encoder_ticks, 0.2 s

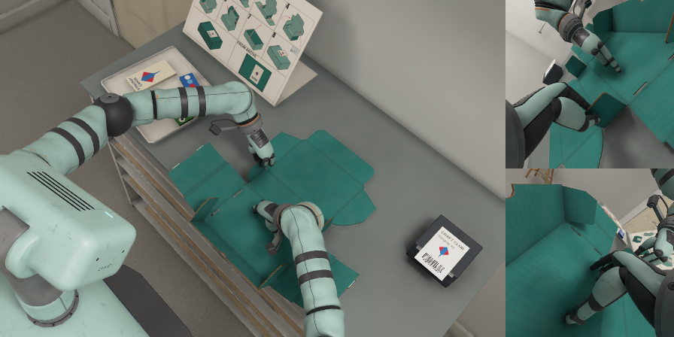R joints 57 27 -56 80 92 -65 -14, 494 12 12, 0 3 -100, 16 99 3, 59, tips 12 -12 102, 13 83 105, 5 37 63. L joints 68 37 -59 56 126 -74 -51, 592 127 53, 7 0 -100, -1 100 0, 0, tips 13 -32 104, 14 -41 104, 6 -37 59. Torso joints 251. Base. Camera 77 -314 1110, 39 36 -85, 72 -69 4
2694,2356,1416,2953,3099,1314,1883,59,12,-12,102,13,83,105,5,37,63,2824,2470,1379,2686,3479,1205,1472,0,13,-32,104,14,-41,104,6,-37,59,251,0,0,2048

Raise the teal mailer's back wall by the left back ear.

2689,2348,1409,2939,3091,1317,1877,44,16,-6,103,15,74,107,5,37,63,2823,2476,1379,2697,3473,1210,1474,0,18,-70,79,22,-7,77,6,-37,57,250,0,0,2048
